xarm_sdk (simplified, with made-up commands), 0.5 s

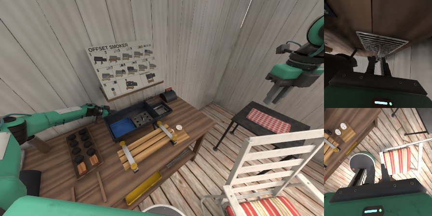R 482 -346 444, 0 -1 -100, 17 -98 1, 18. L 739 436 65, 55 -62 -56, 74 67 -1, 17. Base. Head 6 41. Camera 139 9 675, 75 8 -66, 10 -99 0
right.set_servo_cartesian([482.3, -345.5, 443.8, 179.4, 0.1, 10.0])
right.set_gripper_position(143)
left.set_servo_cartesian([739.0, 435.8, 64.5, -179.1, 55.6, 132.8])
left.set_gripper_position(132)
base.move(0.0, 0.0, 0.0)
head.move(5.9, 41.0)

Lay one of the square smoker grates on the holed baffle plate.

right.set_servo_cartesian([481.8, -345.3, 444.1, 179.4, 0.1, 10.0])
left.set_servo_cartesian([754.7, 419.6, 51.9, -179.3, 55.6, 132.7])
head.move(5.8, 41.0)
